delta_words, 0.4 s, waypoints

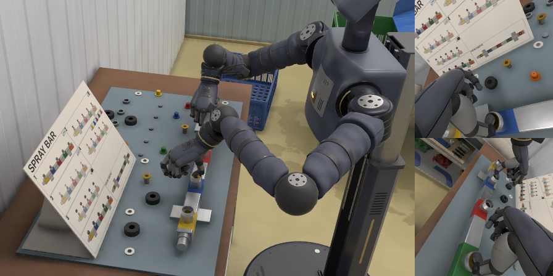R 54 963 1448, 0 100 2, -25 2 -97, 34, tips 16 13 114, 16 79 112, 6 43 74, -10 40 66, -21 39 59. L -15 967 1199, 1 100 0, 99 -1 11, 34, tips 16 -13 114, 16 -80 113, 6 -44 74, -10 -40 66, -21 -39 60. Camera 1063, 3 57 82, 100 -5 0

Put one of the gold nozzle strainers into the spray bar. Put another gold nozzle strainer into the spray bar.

R left 50 up 29 away 38 tipnear 1 cw 13 close 11t501507492i501492495m500500500r500500500l500500500 L left 10 up 19 away 6 cw 7 tipleft 1 close 11t500490492i501510494m500500498r500500498l500500498
